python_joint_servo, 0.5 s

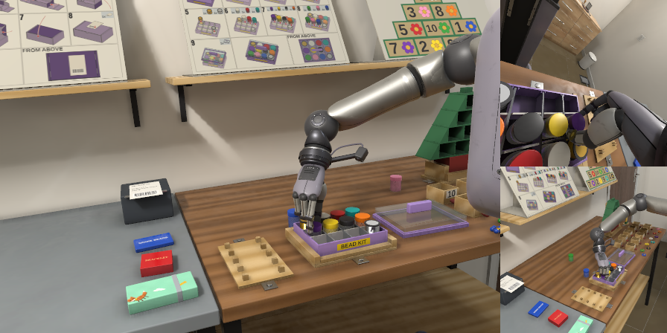R joints 94 33 64 88 -44 -57 -86, 442 -12 52, 0 0 -100, -50 87 0, 18, tips 12 18 105, 12 59 106, 5 37 54, -9 34 49. Torso joints 765. Base. Camera -98 452 367, 83 -50 -26, -53 -84 -7
arm.servo_j([1.647, 0.573, 1.111, 1.543, -0.769, -0.993, -1.508])
arm.gripper.move(0.018)
arm.move_thumb(0.012, 0.018, 0.105)
arm.move_index(0.012, 0.059, 0.106)
arm.move_middle(0.005, 0.037, 0.054)
arm.move_ring(-0.009, 0.034, 0.049)
torso.move(0.765)
base.move(0.000, 0.000, 0.000)

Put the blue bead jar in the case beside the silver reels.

arm.servo_j([1.647, 0.573, 1.111, 1.545, -0.769, -0.993, -1.508])
arm.gripper.move(0.022)
arm.move_thumb(0.013, 0.016, 0.105)
arm.move_index(0.012, 0.064, 0.105)
arm.move_middle(0.005, 0.037, 0.059)
arm.move_ring(-0.009, 0.034, 0.053)
